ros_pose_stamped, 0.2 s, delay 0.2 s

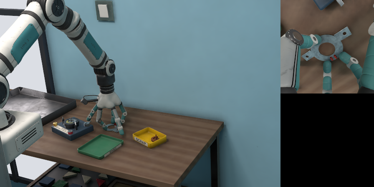R 639 -87 17, 0 0 -100, 92 -40 0, 49, tips 0 -31 146, 105 -34 136, 19 27 146, -20 27 146, -105 -34 136. Camera -876 -909 852, 84 38 -38, 38 -92 -8
pose: {position: {x: 0.6388, y: -0.0871, z: 0.0169}, orientation: {x: -0.836, y: -0.549, z: -0.002, w: 0.000}}
gripper: {position: 0.0493}
thumb: {thumb_x: 0.0000, thumb_y: -0.0314, thumb_z: 0.1462}
index: {index_x: 0.1052, index_y: -0.0345, index_z: 0.1357}
middle: {middle_x: 0.0193, middle_y: 0.0267, middle_z: 0.1464}
ring: {ring_x: -0.0197, ring_y: 0.0273, ring_z: 0.1462}
little: {little_x: -0.1052, little_y: -0.0339, little_z: 0.1357}

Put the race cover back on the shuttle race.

pose: {position: {x: 0.6385, y: -0.0875, z: 0.0259}, orientation: {x: -0.836, y: -0.549, z: -0.002, w: 0.000}}
gripper: {position: 0.0346}
thumb: {thumb_x: 0.0000, thumb_y: -0.0205, thumb_z: 0.1412}
index: {index_x: 0.0968, index_y: -0.0314, index_z: 0.1415}
middle: {middle_x: 0.0124, middle_y: 0.0176, middle_z: 0.1424}
ring: {ring_x: -0.0136, ring_y: 0.0182, ring_z: 0.1422}
little: {little_x: -0.0956, little_y: -0.0307, little_z: 0.1415}
